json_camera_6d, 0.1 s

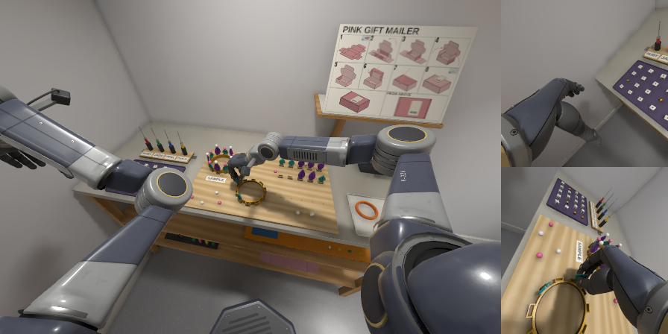R -53 45 689, -6 70 71, -85 -40 33, 0, tips 15 39 124, 23 53 125, 6 53 125, -10 43 56, -22 42 51. L -509 0 444, 0 71 71, 89 32 -32, 96, tips 15 12 123, 21 -106 124, 4 -106 125, -13 -107 122, -28 -104 102. Base. Camera 595, 0 -70 -71
{"right": {"position": [-0.053, 0.045, 0.689], "rotation": [-0.519, 0.591, -0.618, -0.853, -0.405, 0.329], "gripper": 0.000, "thumb": [0.015, 0.039, 0.124], "index": [0.023, 0.053, 0.125], "middle": [0.006, 0.053, 0.125], "ring": [-0.010, 0.043, 0.056], "little": [-0.022, 0.042, 0.051]}, "left": {"position": [-0.509, 0.000, 0.444], "rotation": [0.449, -0.630, 0.633, 0.893, 0.320, -0.315], "gripper": 0.096, "thumb": [0.015, 0.012, 0.123], "index": [0.021, -0.106, 0.124], "middle": [0.004, -0.106, 0.125], "ring": [-0.013, -0.107, 0.122], "little": [-0.028, -0.104, 0.102]}, "base": [0.000, 0.000, 0.000]}

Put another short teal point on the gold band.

{"right": {"position": [-0.051, 0.050, 0.690], "rotation": [-0.496, 0.605, -0.623, -0.867, -0.391, 0.310], "gripper": 0.000, "thumb": [0.016, 0.055, 0.118], "index": [0.022, 0.045, 0.122], "middle": [0.005, 0.045, 0.121], "ring": [-0.010, 0.043, 0.056], "little": [-0.021, 0.041, 0.051]}, "left": {"position": [-0.509, 0.000, 0.444], "rotation": [0.449, -0.630, 0.633, 0.893, 0.320, -0.315], "gripper": 0.096, "thumb": [0.015, 0.012, 0.123], "index": [0.021, -0.106, 0.124], "middle": [0.004, -0.106, 0.125], "ring": [-0.013, -0.107, 0.122], "little": [-0.028, -0.104, 0.102]}, "base": [0.000, 0.000, 0.000]}
